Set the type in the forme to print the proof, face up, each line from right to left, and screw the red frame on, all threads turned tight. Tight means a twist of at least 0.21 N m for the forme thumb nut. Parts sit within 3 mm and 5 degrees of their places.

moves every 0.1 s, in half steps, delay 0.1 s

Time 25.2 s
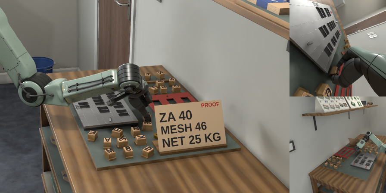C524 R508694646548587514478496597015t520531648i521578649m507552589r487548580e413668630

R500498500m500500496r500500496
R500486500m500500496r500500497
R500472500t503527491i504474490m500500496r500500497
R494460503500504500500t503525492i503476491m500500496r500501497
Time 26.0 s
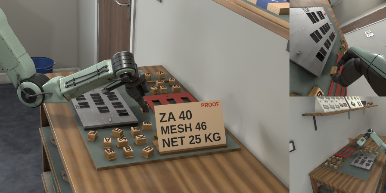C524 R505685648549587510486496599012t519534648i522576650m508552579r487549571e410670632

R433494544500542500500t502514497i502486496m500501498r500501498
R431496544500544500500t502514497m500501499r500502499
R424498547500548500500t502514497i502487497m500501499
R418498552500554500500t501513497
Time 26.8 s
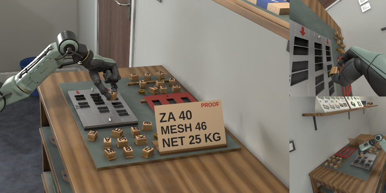C524 R473682666544586476553497585013t520533648i521577650m508554575r487552568e369685646

R446498534500536500500t502510497i502489497
R448498531500536500500t502514496i502486496
R450498531500536500500t502516496i503484495
R450498531500534500500t502518495i503482494
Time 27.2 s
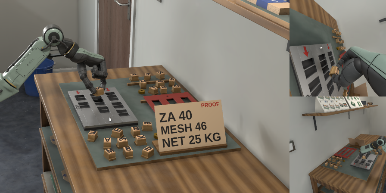C524 R461682673536586464575496566013t520533648i521577650m508554575r487552568e359685646

R450498531500534500500
R450500531500534502500t502519495i503481494
R454502529500532502500t502520495i503480494
R463504523500526500500
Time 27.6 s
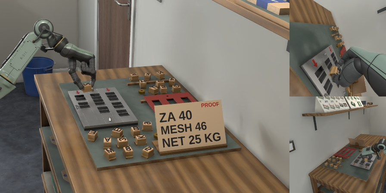C524 R449681680526586456590496544013t520533648i521577649m508554575r487552568e358685646

R478508515500516500500t501519495i502481494
R491512507500508502500t501517495i502483494
Rt501515496i502485495
R500502500t501514496i502486496
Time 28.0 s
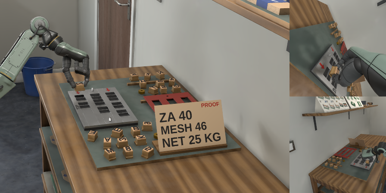C524 R443683684519586454595495531013t520534648i521577650m508554575r487552568e359685647

Rt501514497
hold
R500500500t501513497i502486496
Ri502487497
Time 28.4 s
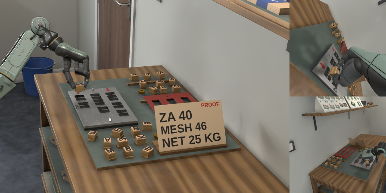C524 R443683684519586454595496531013t520533648i521577650m508554575r487552568e359685647

hold
Rt501512497i502488497
Rt501511497i502489497
Rt501509498i502490497
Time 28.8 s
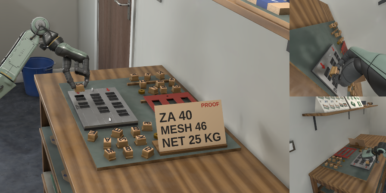C524 R443683684519587454595496531013t520533648i521577650m508554575r487552568e359685647

R500504500t501508498i501491497
R502512500
R504520499t501510498i501490498
R502524498t501514497i502487497
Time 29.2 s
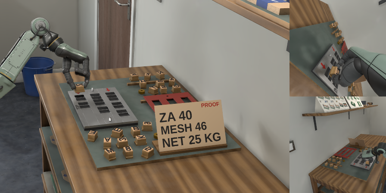C524 R443684684519587454595496531014t520533648i521577650m508554575r487552568e358685646

R500522500t501515496i502485496
R500518500t501513497i502487496
R500514500t501511497i502489496
R500512500t501510498i502490497
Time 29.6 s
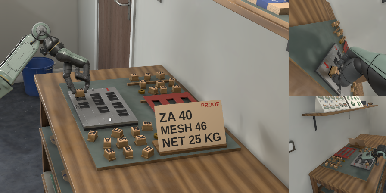C524 R444689683519586453595496531013t520533648i521577650m508554575r487552568e356685644

R500512500i502489497
Rt501515496i502486496
Rt501516496i502485496
Rt501517496i502485496
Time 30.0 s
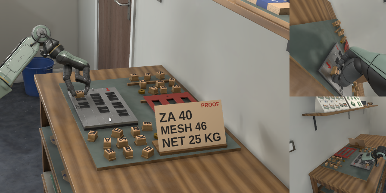C524 R444691684519586453595496531014t520533648i521577649m508554575r487552568e356685643

Rt501516496
Rt500510497i501490497
R500502500t500502499i500498499
Rt500499500i500501500
